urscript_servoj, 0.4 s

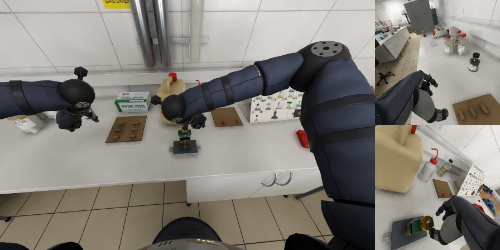R joints 110 11 -111 108 -104 94 -47, 485 -27 150, 0 0 -100, 79 -61 0, 20, tips 15 23 124, 15 71 125, 6 44 74, -10 40 66, -21 39 59. L joints 130 59 -133 119 -112 99 -19, 497 400 201, 39 7 -92, 17 -98 0, 39, tips 15 -9 124, 15 -84 125, 7 -44 74, -10 -40 66, -21 -39 60. Torso joints 679. Base. Camera 130 -2 561, 68 -2 -73, -3 -100 0
servoj([1.9127, 0.1833, -1.9288, 1.8867, -1.8100, 1.6354, -0.8121]) # right
rq_move(203) # right
set_thumb([0.015, 0.023, 0.124]) # right
set_index([0.015, 0.071, 0.125]) # right
set_middle([0.006, 0.044, 0.074]) # right
set_ring([-0.010, 0.040, 0.066]) # right
set_little([-0.021, 0.039, 0.059]) # right
servoj([2.2621, 1.0222, -2.3298, 2.0710, -1.9465, 1.7242, -0.3367]) # left
rq_move(150) # left
set_thumb([0.015, -0.009, 0.124]) # left
set_index([0.015, -0.084, 0.125]) # left
set_middle([0.007, -0.044, 0.074]) # left
set_ring([-0.010, -0.040, 0.066]) # left
set_little([-0.021, -0.039, 0.060]) # left
set_torso([0.679])
set_base([0.000, 0.000, 0.0000])

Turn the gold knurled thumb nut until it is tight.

servoj([1.8914, 0.1140, -1.9216, 1.7699, -1.8069, 1.6276, -0.8570]) # right
set_thumb([0.016, 0.023, 0.125]) # right
servoj([2.2578, 1.0198, -2.3303, 2.0632, -1.9470, 1.7194, -0.3402]) # left
rq_move(152) # left
set_thumb([0.014, -0.010, 0.124]) # left
set_index([0.015, -0.084, 0.126]) # left
